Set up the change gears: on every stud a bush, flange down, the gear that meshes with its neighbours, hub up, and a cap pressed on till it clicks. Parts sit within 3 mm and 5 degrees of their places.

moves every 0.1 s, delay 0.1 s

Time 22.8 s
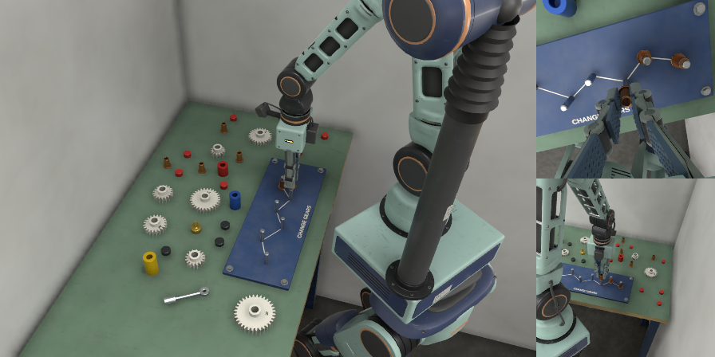C545 R516727484500600500528500596014e564588458

hold
R500506501
R500511501
R500514500
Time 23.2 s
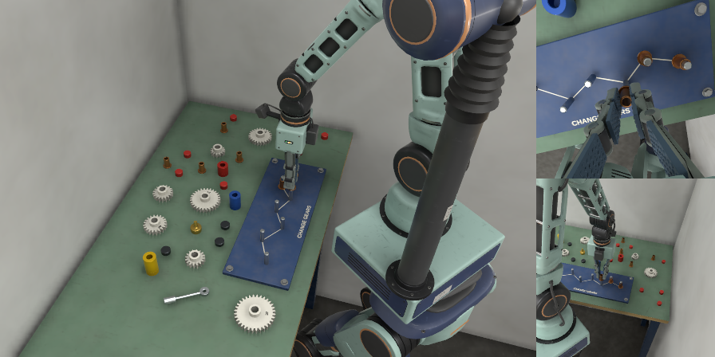C545 R516728484500600500528500596014e564588459

R500514499
R500514500
R500514500
R500512500
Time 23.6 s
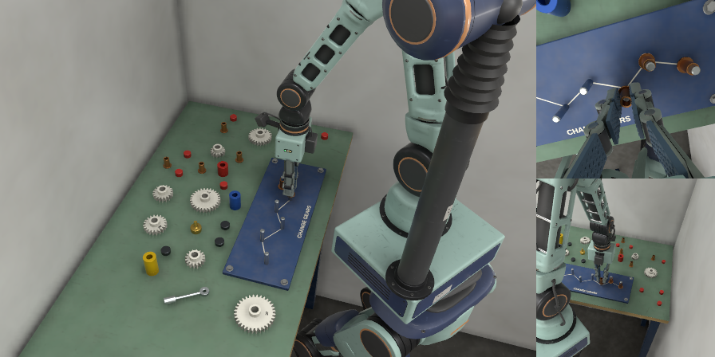C545 R516734484500600500528500596014e559590463

R501509500
hold
hold
hold
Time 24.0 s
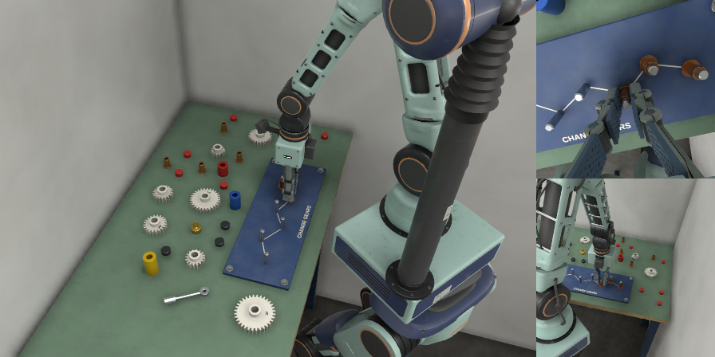C545 R516738484500600500528500596014e556591466

R500501500500500500511
hold
R500500500
hold
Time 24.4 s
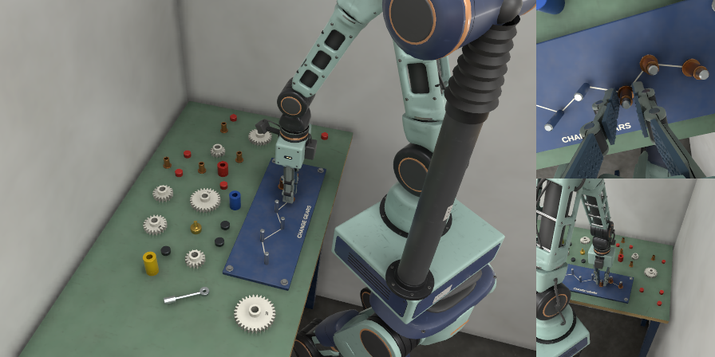C545 R516738484500600500528500596025e556591466

R500493500
R500482500
R497475504500500500507
R493473510
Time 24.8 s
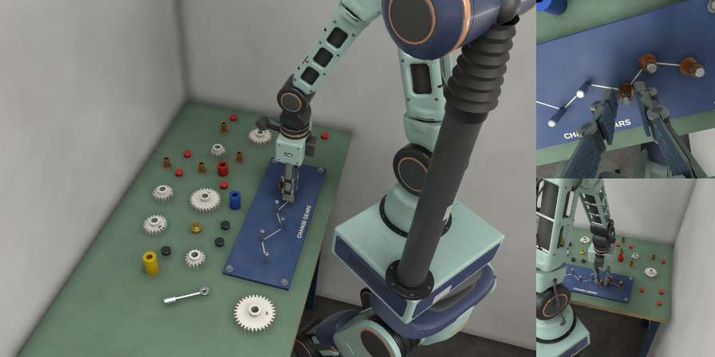C545 R516733484499600500528500596026e561589462

R486479521
R477489534
R472498543
R470500546
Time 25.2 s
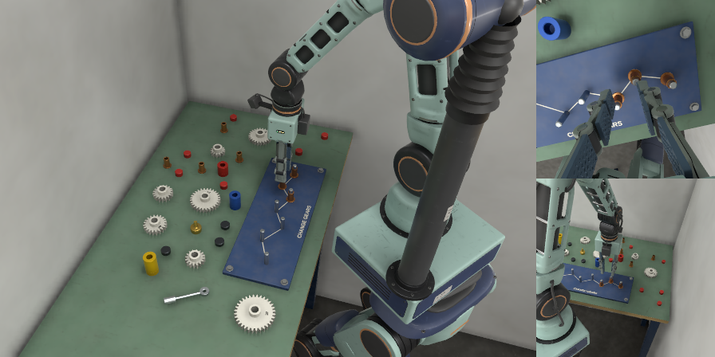C545 R510725493499600500528500596032e561590464

R470500545
R471500544
R470500546
R470500546
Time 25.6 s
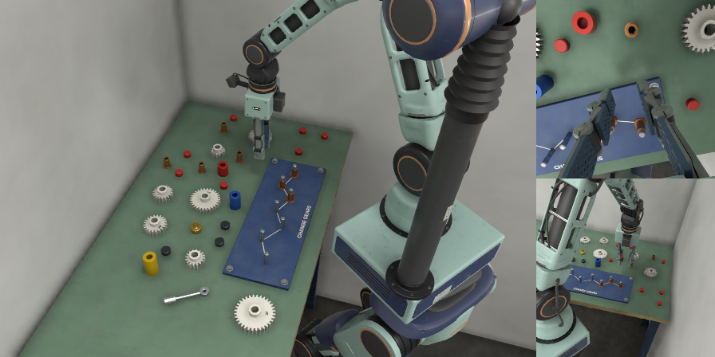C545 R495725515500600499528501596032e549599481

R470500545
R470501545
R470501545
R470501545500500500500
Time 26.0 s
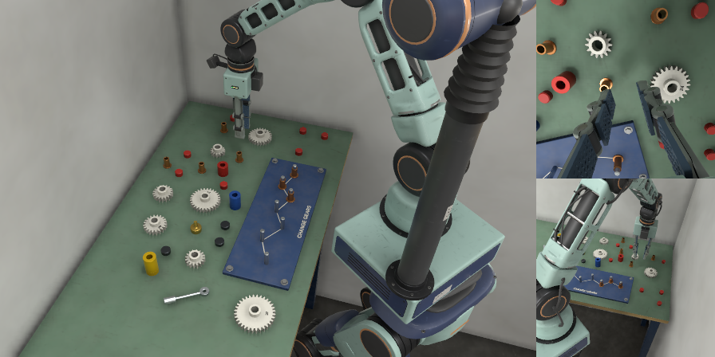C545 R484725533500600499528501596032e543607490

R474501540
R480504531
R486505520
R492506511
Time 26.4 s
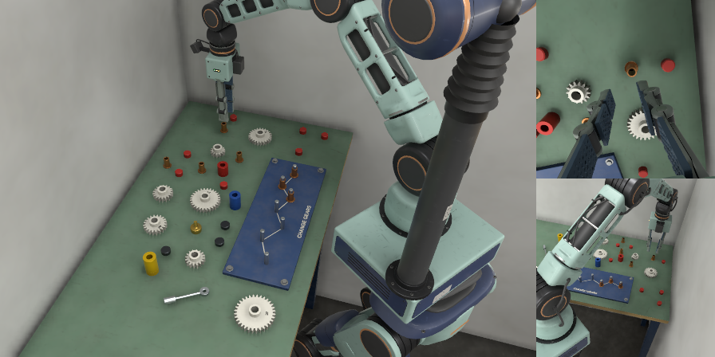C545 R472727551500600498528502596032e534622501

R496504504
hold
R500500500
hold
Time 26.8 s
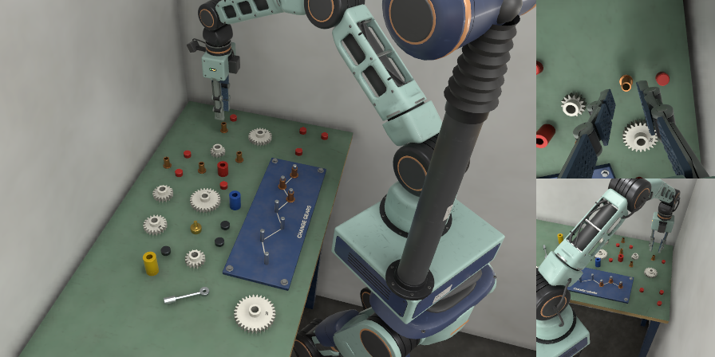C545 R471728553500600499528501596032e533624502

hold
R499507500
R499515500501501500500
R500523500
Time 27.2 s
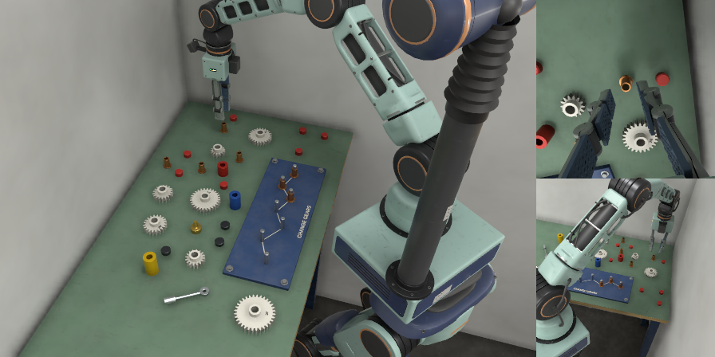C545 R471730553500600499528501596032e532625502

R500524500
R500520500
R500513500
R500505500
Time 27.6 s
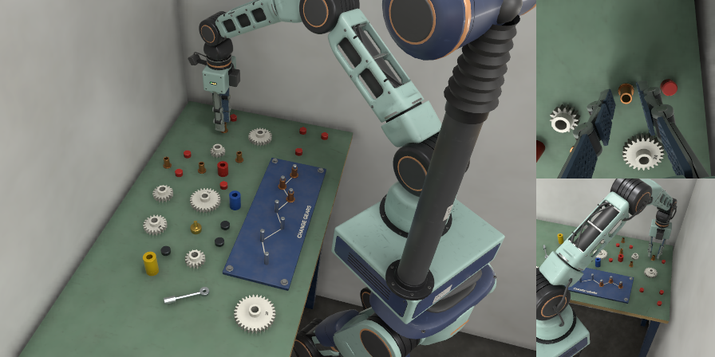C545 R470739553500600500529500596032e531628504

hold
hold
R500500500500500501468
hold
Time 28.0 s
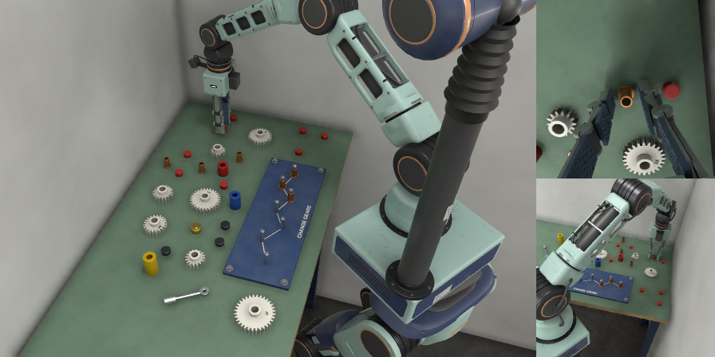C545 R470740553500600500529500596032e530628504

hold
hold
hold
hold
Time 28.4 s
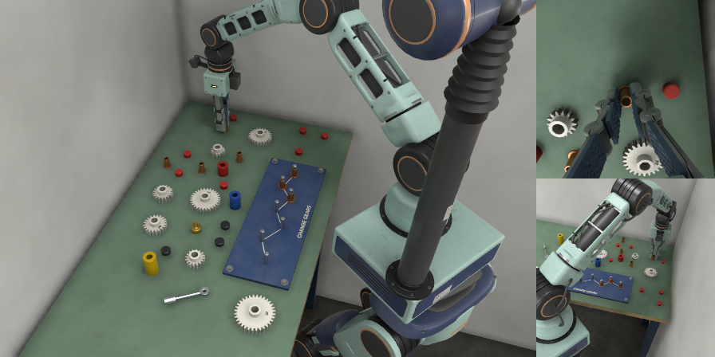C545 R470740553499600500529501596014e531628504

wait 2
R500488500
R502475497
R507465485
R513465472
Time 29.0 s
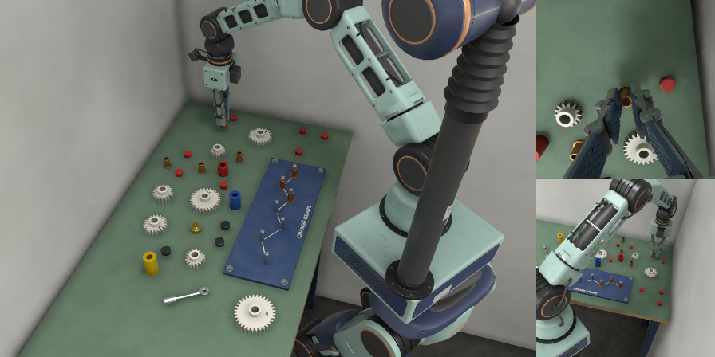C545 R472731550499600500529500596014e534622500

R518472461
R521483454
R522493451
R523497450
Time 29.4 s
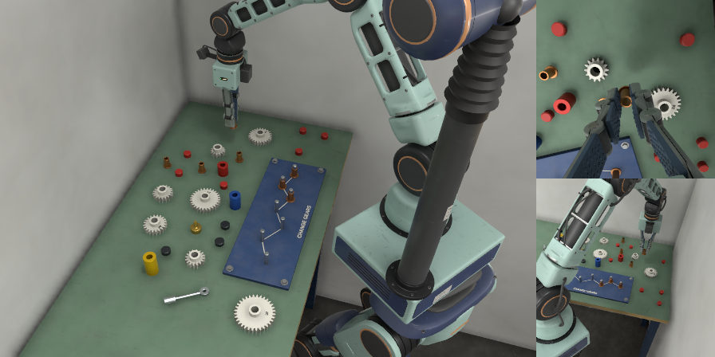C545 R480723531498600501529500596014e542606488

R524499450
R524500450499500499500
R523500450
R523500450
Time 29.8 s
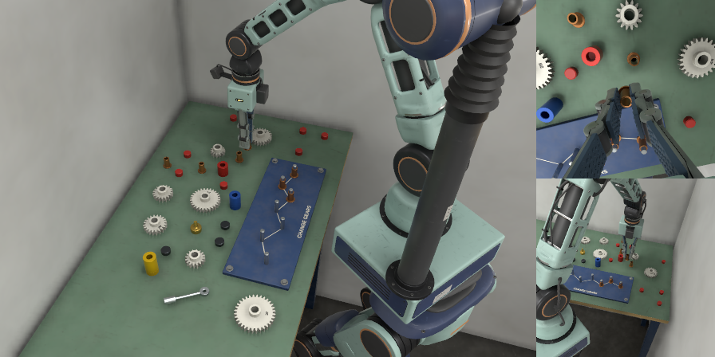C545 R490723512499600501529500596014e548598478

R523500451
R523500450
R523500450
R522502452
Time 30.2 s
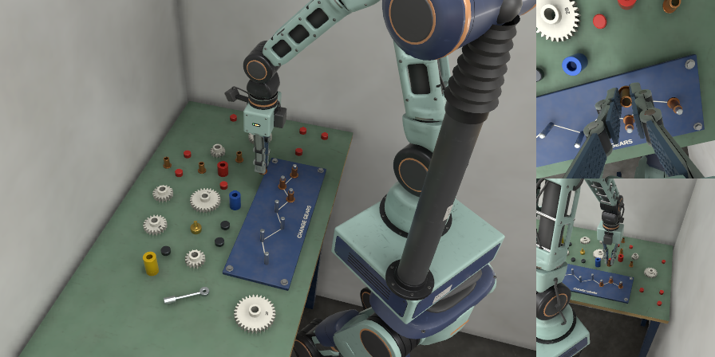C545 R501723487499600501529500596014e558590462

R518505462
R513509473
R507510485
R503508494
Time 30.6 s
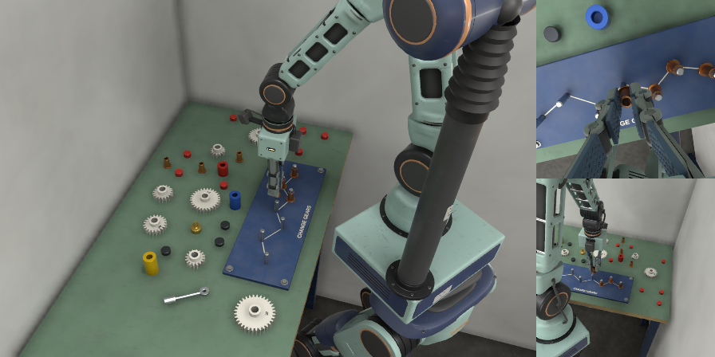C545 R507725475500600501529500596014e561588457

hold
R500501500
hold
hold
R500505500
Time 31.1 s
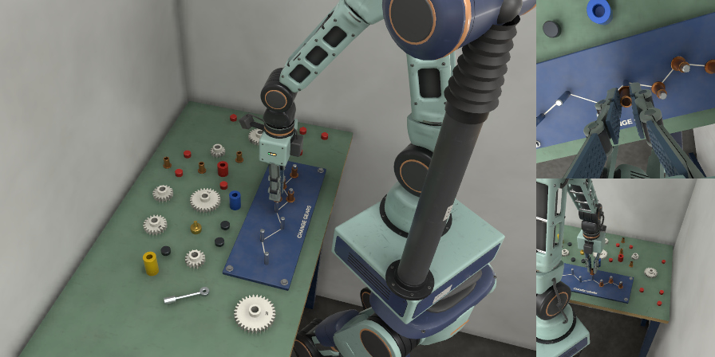C545 R507727474500600500529500596014e560589457

R500511500
R499514500
R500514500
R500514500
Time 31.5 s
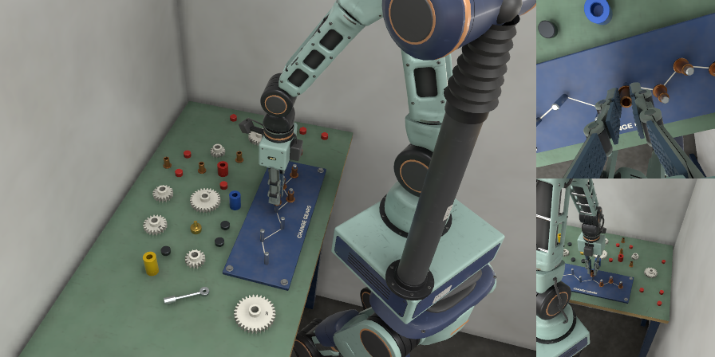C545 R507732474500600500529500596014e556590461

R500514500
R500512500
R500509500
hold
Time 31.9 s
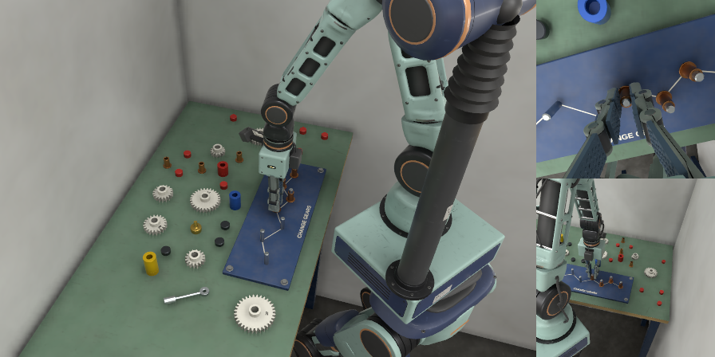C545 R507737474500600500529500596014e552592463

hold
hold
R500501500500500500511
hold
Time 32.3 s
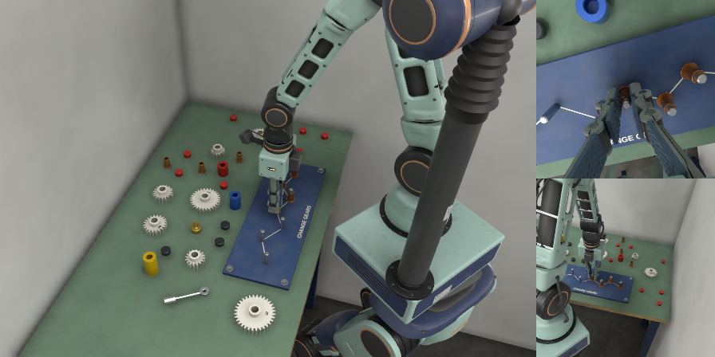C545 R507738474500600500529500596014e551592464

hold
hold
R500494500
R500484500
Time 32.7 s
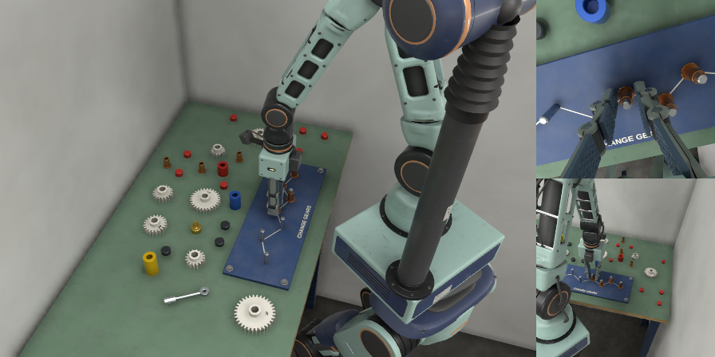C545 R507737474500600500529500596025e552592463

R499475503
R496472508
R490478519500501500507
R483489533500502500500
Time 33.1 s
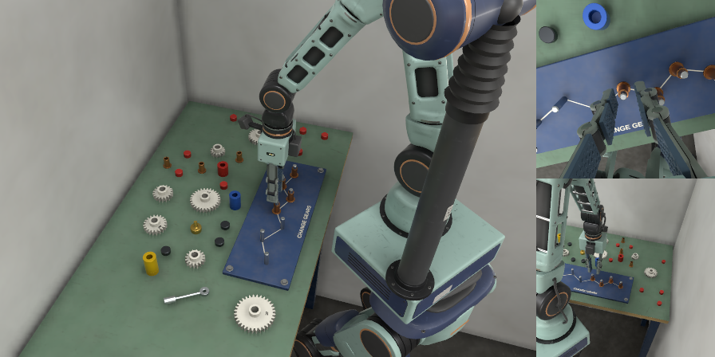C545 R505726478499600500529500596027e559589459

R478496543500503499500
R477499546500504499500
R477500546500505500500e484513529
R476500546500505501500
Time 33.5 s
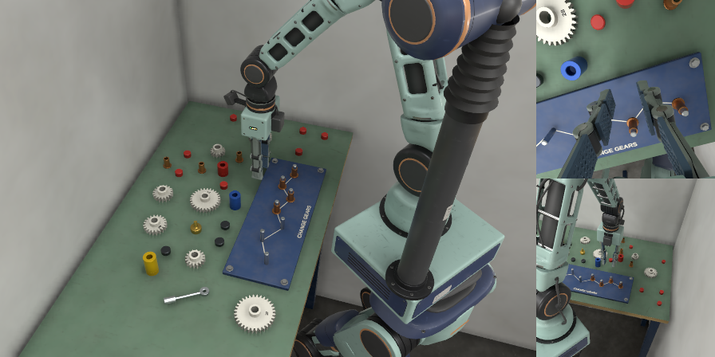C545 R495725497500600499535500594032e552594471

R477501546501505501500
R477501545501504500500
R480502539501504500500
R485504530501504500500
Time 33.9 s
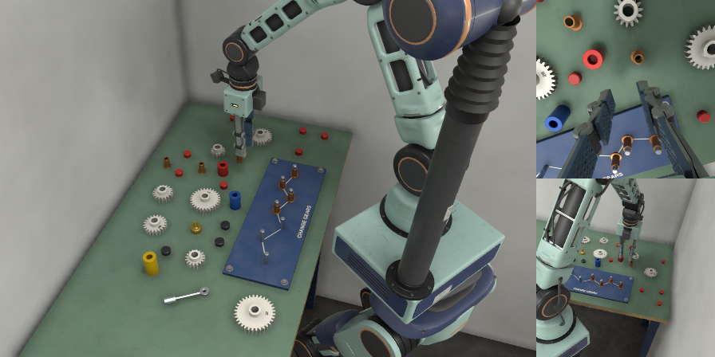C545 R486726515500600499540501591032e546599480

R491505518501503501500
R495506509501502501500
R498505504
hold
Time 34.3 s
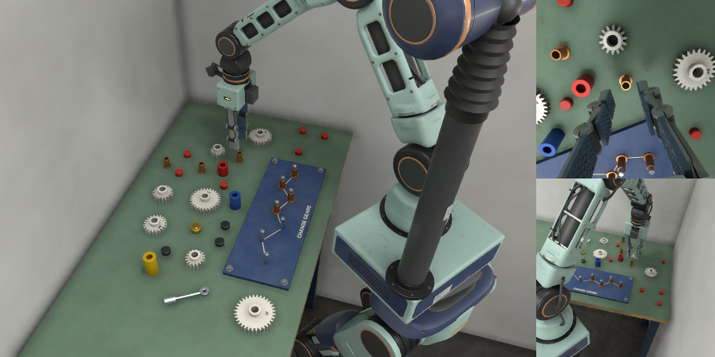C545 R483728522500600499544500590032e542604485

hold
hold
R500507500499500500500
R500515499
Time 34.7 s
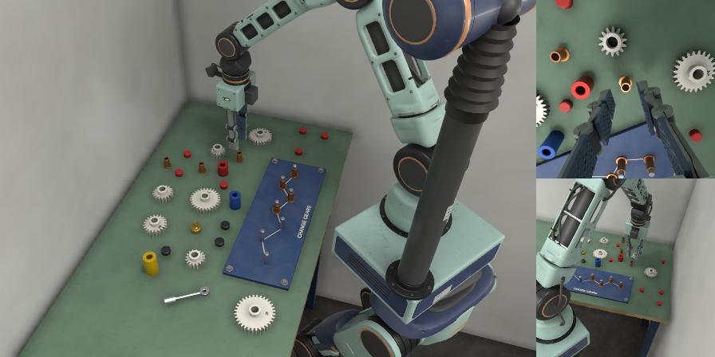C545 R483729522500600499544501590032e541605486

R500522499
R500524499
R500520500
R500512500
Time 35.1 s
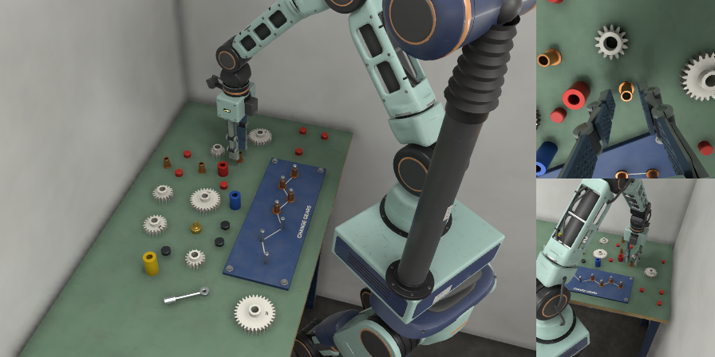C545 R483739522500600499544501590032e538609489

R500505500
hold
hold
R500500500500500500468
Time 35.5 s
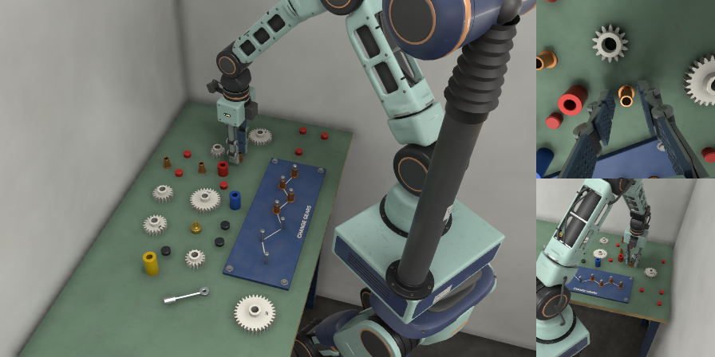C545 R483740522500600499544501590032e537610489

hold
hold
hold
hold
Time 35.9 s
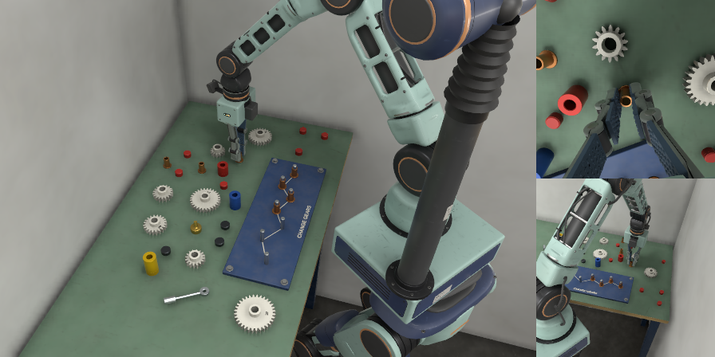C545 R483740522500600499544501590014e537610489

hold
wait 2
R500489500
R501478498
R506468488
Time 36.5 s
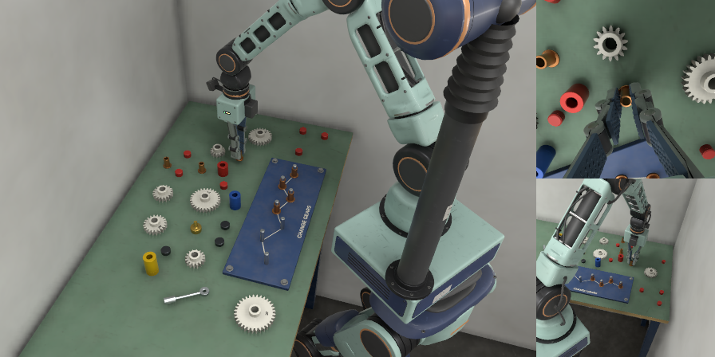C545 R483735522500600499544501590014e539607488

R511465476500499500500
R516471465500497500500
R519482458500497499500
R520492455499497499500
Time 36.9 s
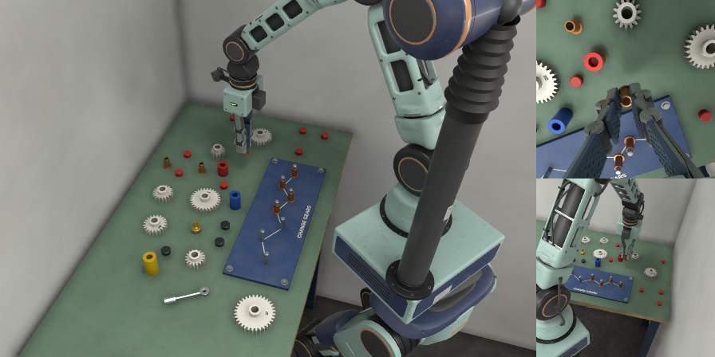C545 R488724510499600500542500591014e546599479

R521497454499496499500
R521499454499496500500
R521499453499496500500
R522500453499496499500
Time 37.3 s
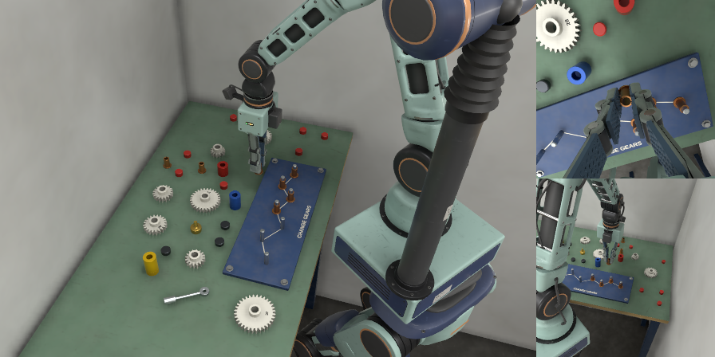C545 R497722490499600500537500593014e554592466

R521500453499496499500
R520501454499496500500
R520503457500497500500
R516506466500497499500
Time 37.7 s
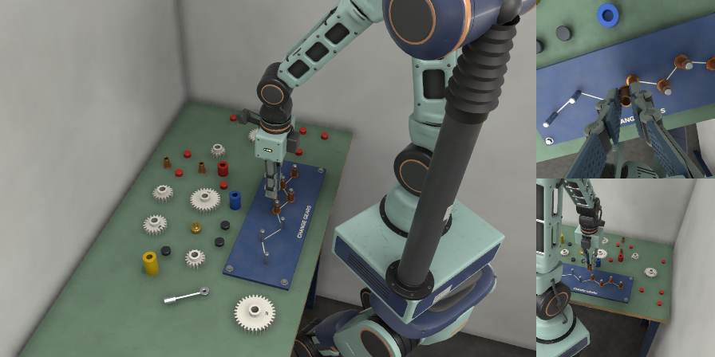C545 R507723470500600500531500595014e562588455

R510508477499497499500
R504509489
R502508496
R501504499
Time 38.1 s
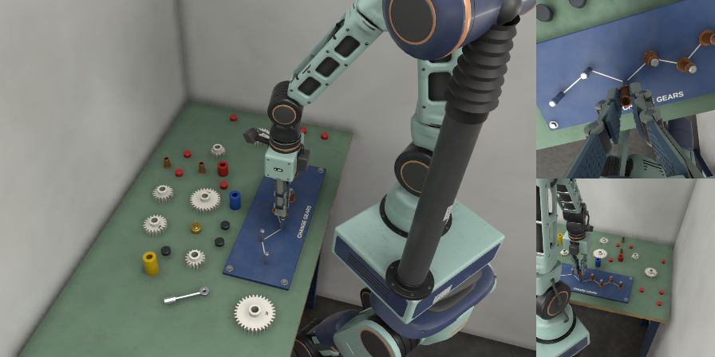C545 R511727461500600500528500596014e564587452

hold
R500500500
hold
R500501500
R500505500
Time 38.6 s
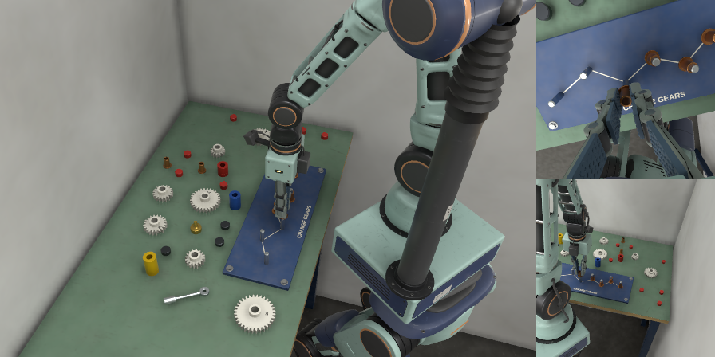C545 R511727461500600500528500596014e563587452

R500510500
R500513500
R500514500
R500514500
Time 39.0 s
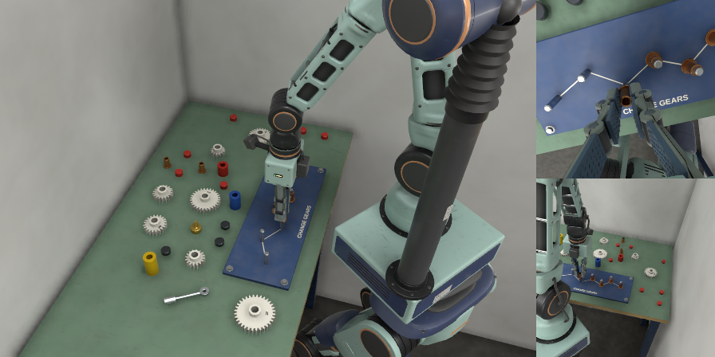C545 R511731461500600499528500596014e558589456

R500514500
R500512500
R500508500
R500504500
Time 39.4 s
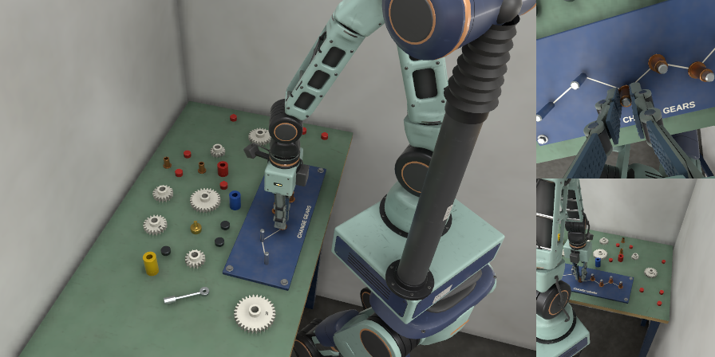C545 R511737461500600499528501596014e554590458

hold
hold
R500501500500500500511
hold
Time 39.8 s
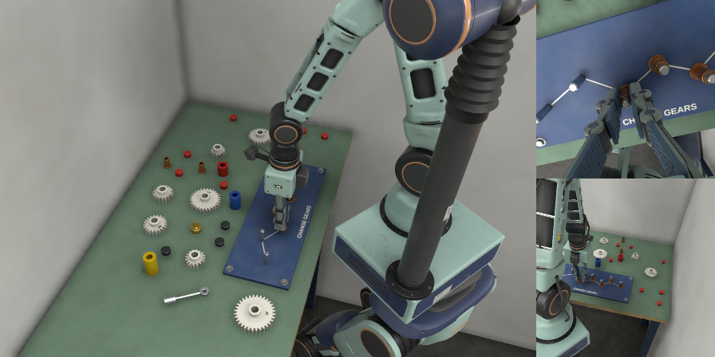C545 R511738461500600499528500596015e553591459

hold
hold
R500493500
R500482500
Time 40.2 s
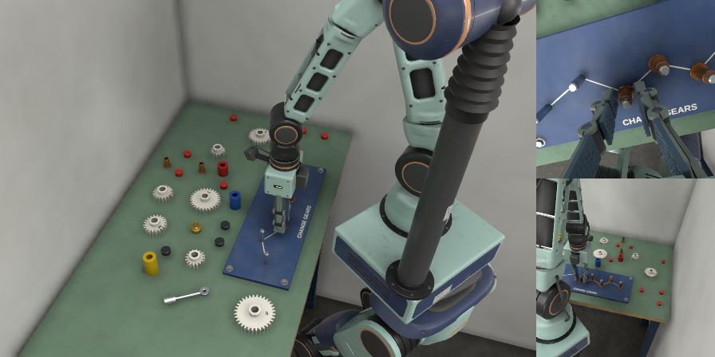C545 R511738461501600499528500596025e553591459

R495475505500500500507
R486474513
R476479523
R467489532
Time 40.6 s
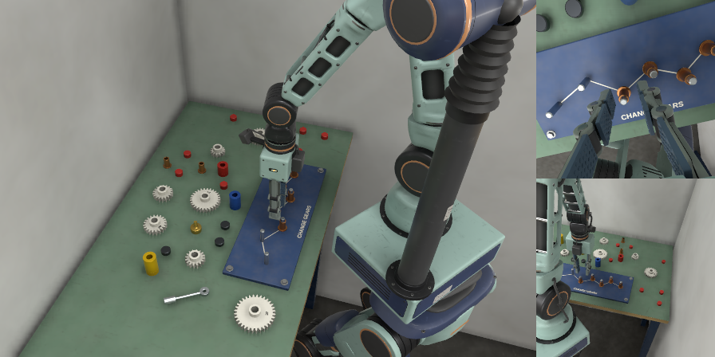C545 R506727465500600499528500596032e560588455

R463497537
R461500538
R462500537
R462500537
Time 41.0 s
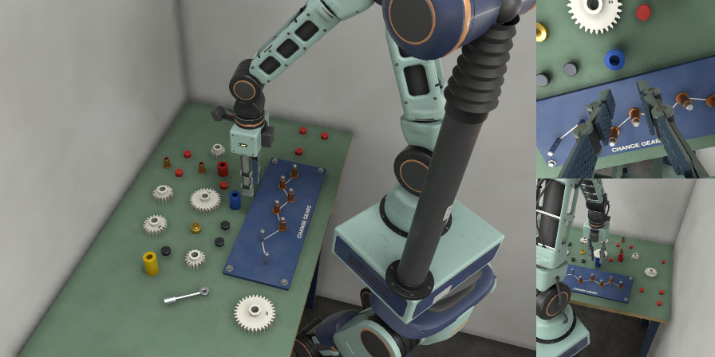C545 R488725482501600499528501596032e549594467

R461501538
R461501538
R462501537
R462500537
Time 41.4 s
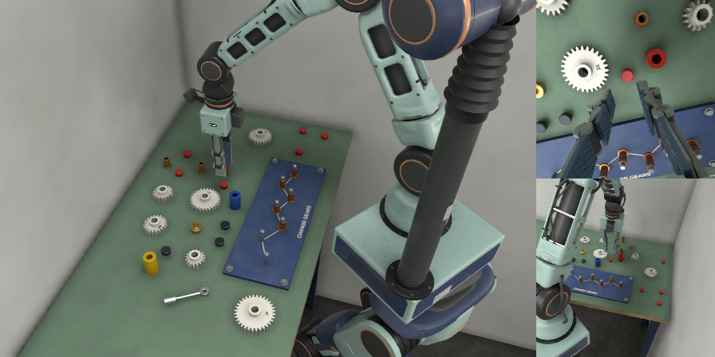C545 R473726497501600498528501596032e540600475

R466502532
R473504525
R483505516
R491505509
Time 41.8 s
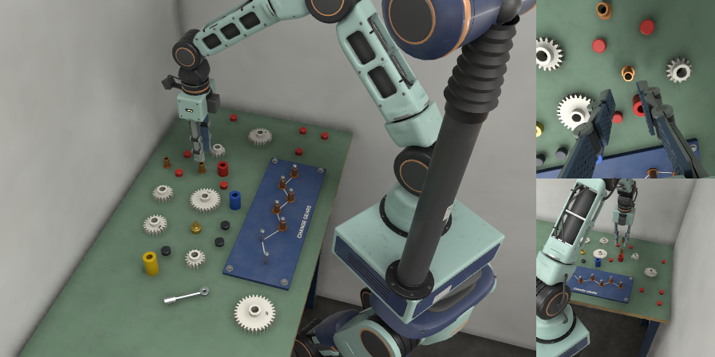C545 R460727510501600498528501596032e530612485

R496504504
hold
R500501500500500501500
hold
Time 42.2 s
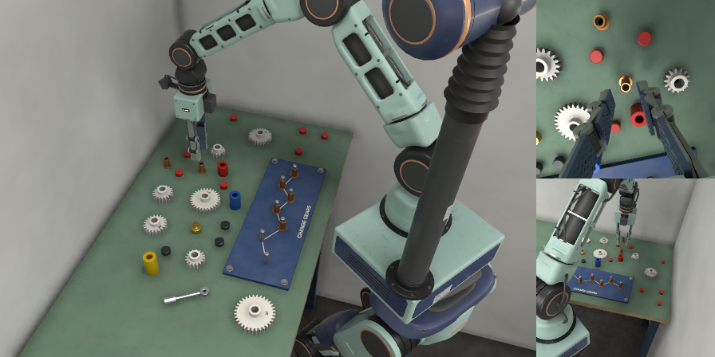C545 R459728511500600499528501596032e529613485

hold
R500507499e500503504
R500515499
R500522500
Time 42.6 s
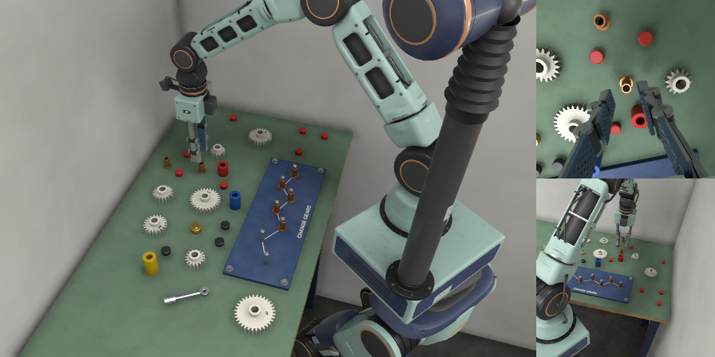C545 R459730511500600499528501596032e529613486

R500524500501500500500
R500520499
R500512500
R500505500
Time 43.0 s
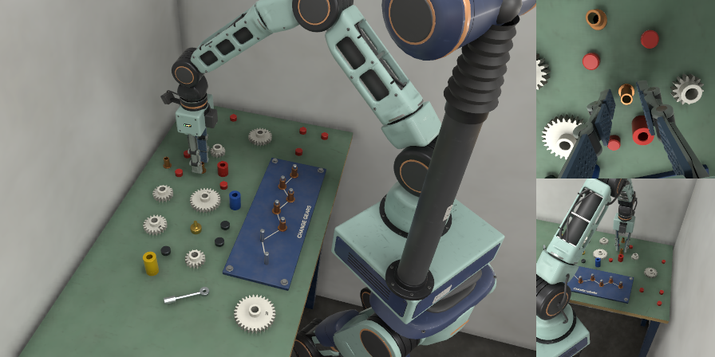C545 R459740511500600499528501596032e526618488

hold
hold
R500500500500500500468
hold
hold
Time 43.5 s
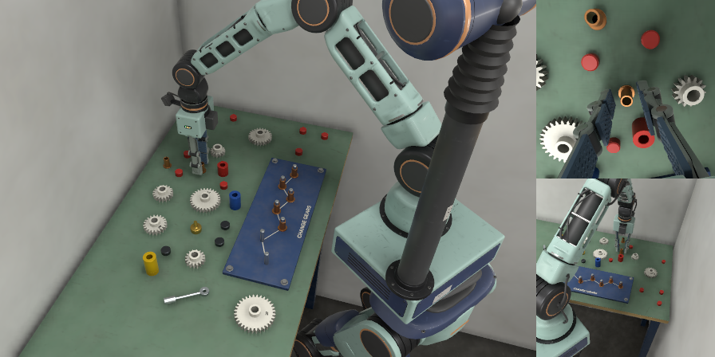C545 R459740511500600500528501596029e525618488

hold
hold
hold
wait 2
R500488500
